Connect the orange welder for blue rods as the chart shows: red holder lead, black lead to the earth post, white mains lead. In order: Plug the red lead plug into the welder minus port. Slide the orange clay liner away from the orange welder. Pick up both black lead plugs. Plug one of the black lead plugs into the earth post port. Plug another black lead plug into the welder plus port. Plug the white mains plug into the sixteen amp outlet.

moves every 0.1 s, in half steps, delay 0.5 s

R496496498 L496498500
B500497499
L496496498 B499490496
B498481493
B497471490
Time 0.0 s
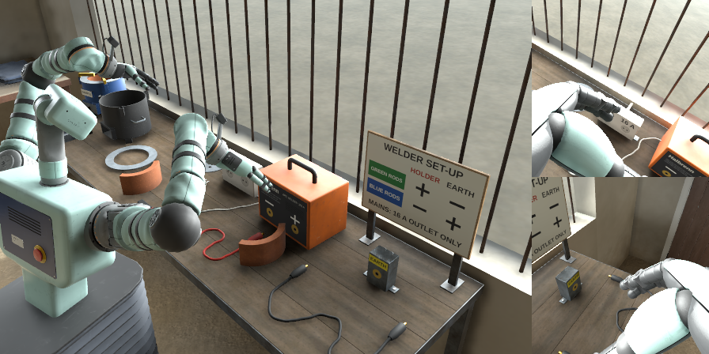C531 R484650504533579552573514433080t513490603i518589604m503590605e450628425 L410613574580558484499474403081t513510603i518411604m503411605e319611596

B496462486
B495455483
B494448481
B493442479
R499498497 B492438477
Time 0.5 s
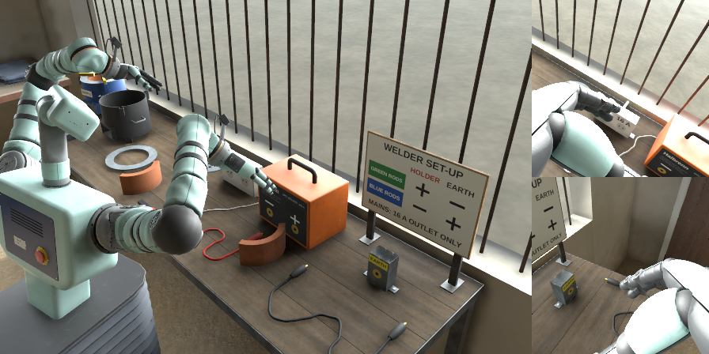C531 R489650497534579551572513431080t513490603i518589604m503590605e455628417 L416613569580557482497474403081t513510603i518411604m503411605e327611592

B492435476
B492434476
R499498497 B492434476
B493435476
B493438477
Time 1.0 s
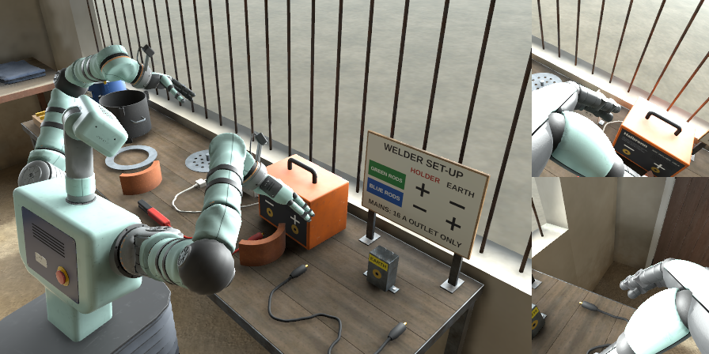C531 R513650466538579548566514426080t513490603i518589604m503590605e471628390 L446613543578557476490474404081t513510603i518411604m503411605e357611573

B493442479
B494448481
B495454483
B496462486
B497471489
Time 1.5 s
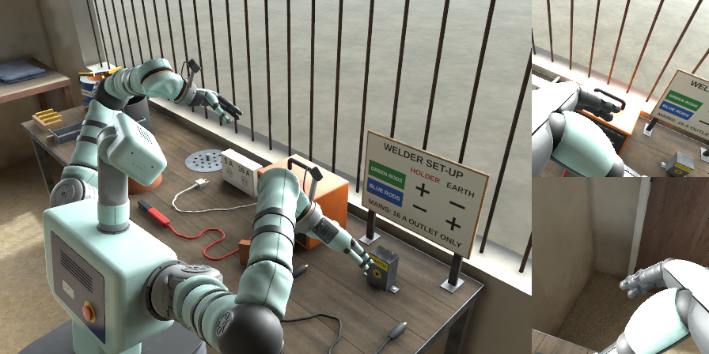C531 R538651426542579545559514420080t513490603i518589604m503590605e489628355 L478613508576558469481474405081t513510603i518411604m503411605e393611548

B498480493
B499489496
L493498505
hold
hold
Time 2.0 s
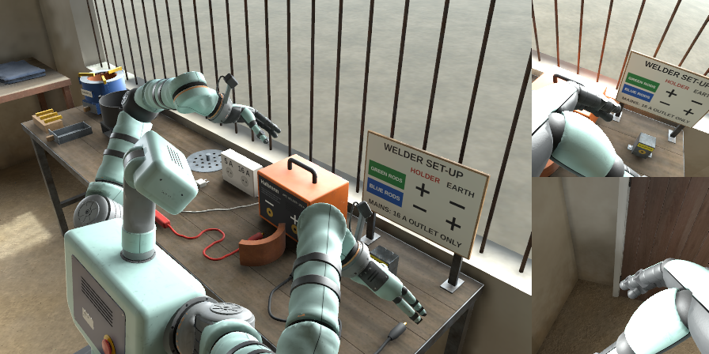C531 R552651398545579542554514417080t513490603i518589604m503590605e499628331 L497613484574558465475475407081t513510603i518411604m503411605e414611530

hold
hold
hold
hold
hold
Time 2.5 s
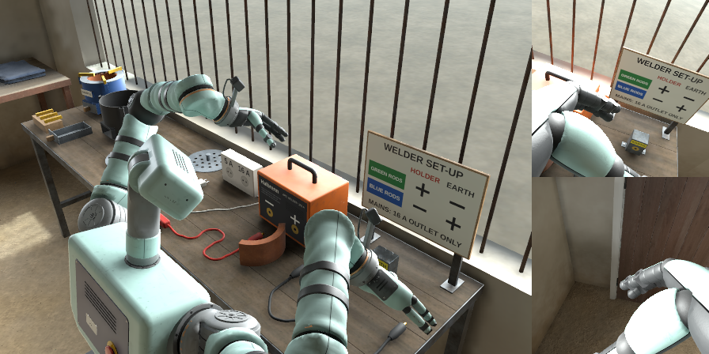C531 R552650396545579542553514417080t513490603i518589604m503590605e500628328 L499613483573557464474474407081t513510603i518411604m503411605e416611528

hold
hold
hold
R500498504504502500500
R501500514512506499500
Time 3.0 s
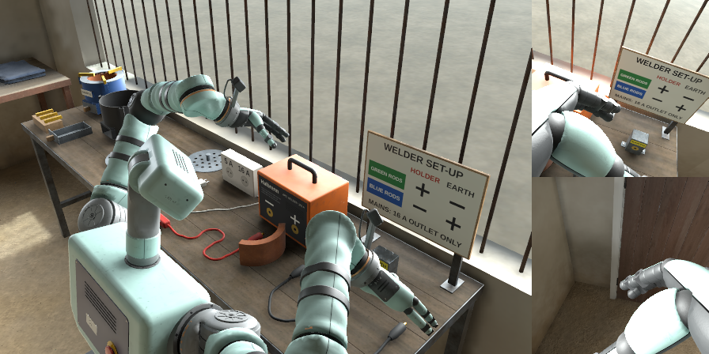C531 R553650396545579542553514417080t513490603i518589604m503590605e500628328 L499613482573558464474474407081t513510603i518411604m503411605e417611528

R503502524521510500500e522500510
R504504534529514502500e527500513
R507506542537518504500e536506517
R506510547545524506500e544510519
R505514553551528512500e551514523
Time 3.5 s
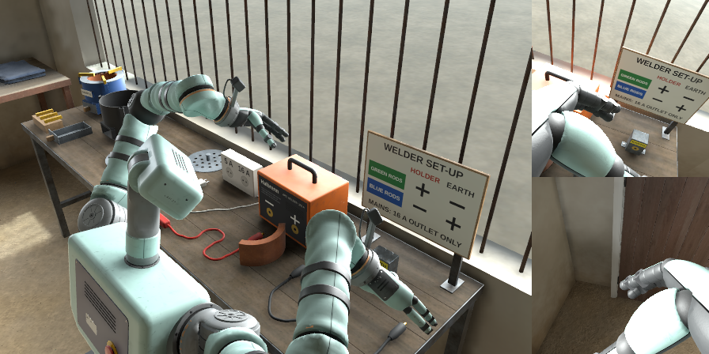C531 R553651397546577544552517416080t513490603i518589604m503590605e502629329 L499613482573558464474474407081t513510603i518411604m503411605e417611528

R504518559555534516500e555518528
R502524560559540521500e557526529
R497528560564546528500e557532529
R493532560564550537500
R486536559562554545500
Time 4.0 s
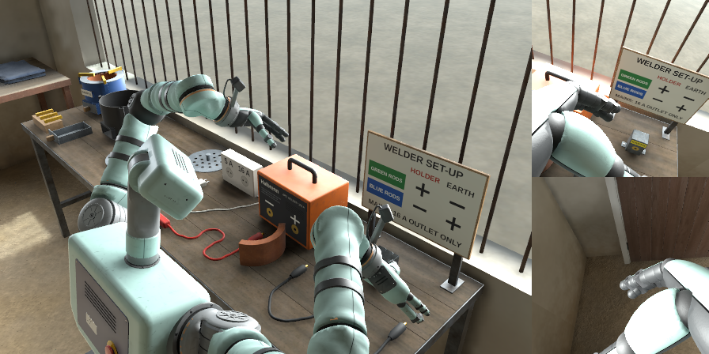C531 R556653410553560560533551420080t513490603i518589604m503590605e512630333 L499613483573558464474474407081t513510603i518411604m503411605e417611528

R483538557559558550500e553552536
R479540552555562557500e552562535
R474540547552564564500e543562530
R469536545543562567500e536556531
R465532540538560568500
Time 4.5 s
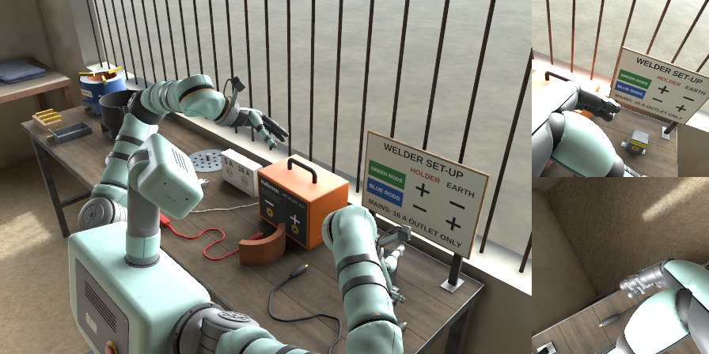C531 R556662427567541562481590461080t513490603i518589604m503590605e527639342 L499613482573558464474474407081t513510603i518411604m503411605e417611528

R464528537531558569500
R465524531524552565500
R467518528518546562500
R471512525515540556500e510546519
R473508520510532549500e506536510
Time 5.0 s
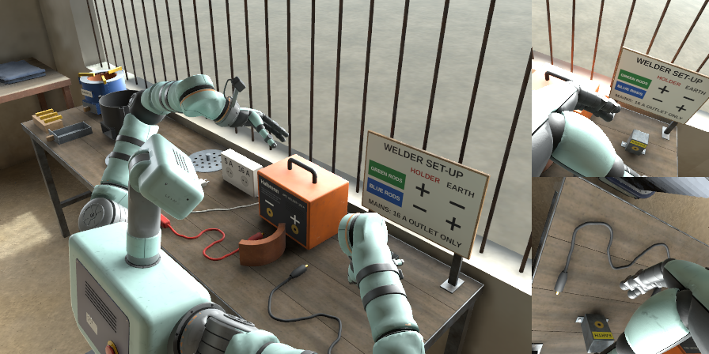C531 R549674440568560541427563528080t513490603i518589604m503590605e538655350 L499614482573558464474474407081t513510603i518411604m503411605e417611528

R479504514507526538500
R485502510505518528500
R490498506503510515500
hold
R496496498500500500500
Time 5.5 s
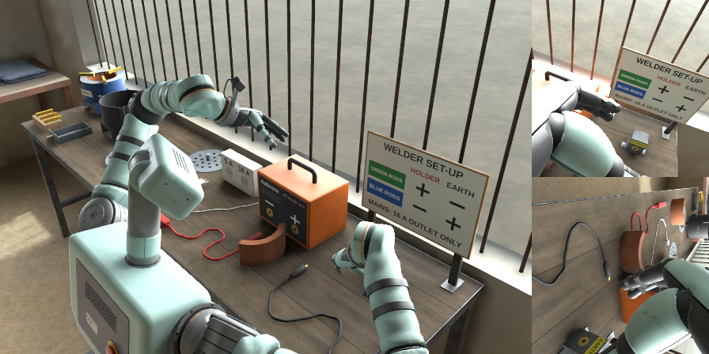C531 R541680447541586530427511567080t513490603i518589604m503590605e542669355 L499613482573558464474474407081t513510603i518411604m503411605e417611528

hold
hold
R497498501
hold
L497498501
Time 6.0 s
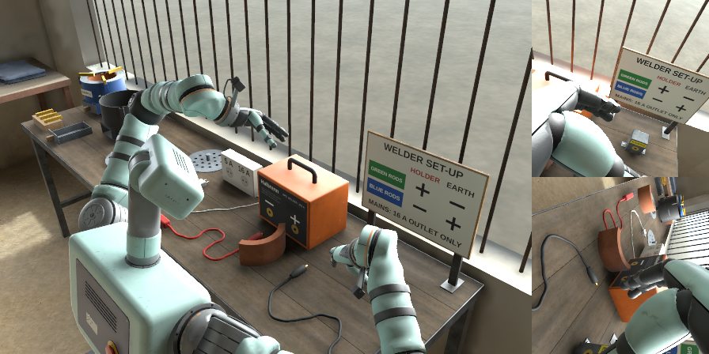C531 R538681448531591528433500574080t513490603i518589604m503590605e542672356 L499613483573558464474474407081t513510603i518411604m503411605e417611528

L499502506492496498500
L505508516479490497500
L511518531462482498500
L516528545447474496500
L518538560434464496500
L517550573422454497500
L514564587412444498500
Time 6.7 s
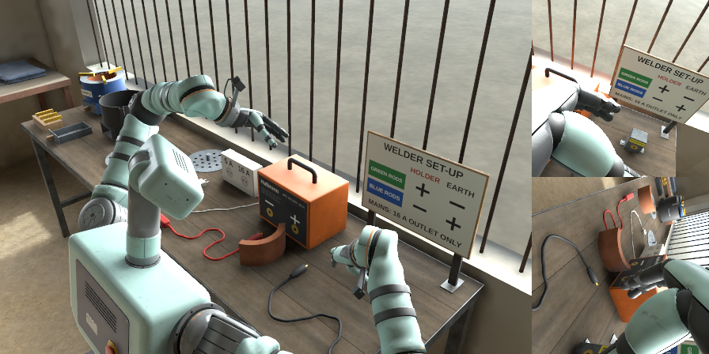C531 R538681448531591528433500574080t513490603i518589604m503590605e542672356 L500614484575554462477468408081t513510603i518411604m503411605e417613529

L508578598406436501500
L502592606400426505500
L490606611395418509500
L476618612393414513500
L462626607395410518500
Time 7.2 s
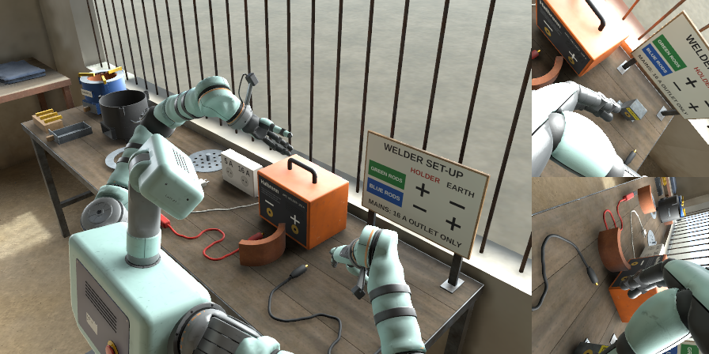C531 R539681448531591528433500574080t513490603i518589604m503590605e542672356 L506627502591527468505416446081t513510603i518411604m503411605e418632541

L449630598397408522500
L438628585403408523500
L431622572412412523500
L427612558420418522500
L429596543429426523500
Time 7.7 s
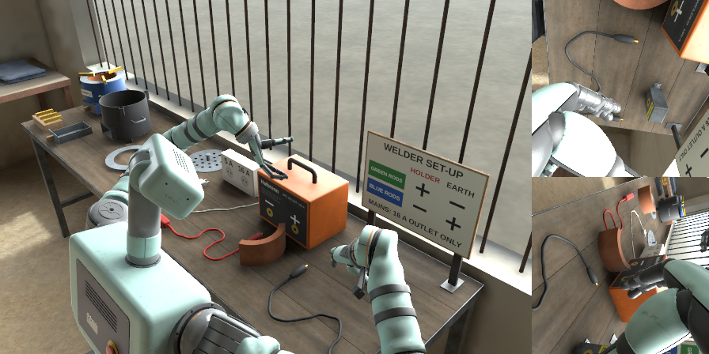C531 R539681449531591528433500574080t513490603i518589604m503590605e542672355 L503657534594529520515416552081t513510603i518411604m503411605e408663551

L436580534439436519500e444540486
L445564525452446517500
L457546516466458513500
L470530509477472508500
L485512503488486505500
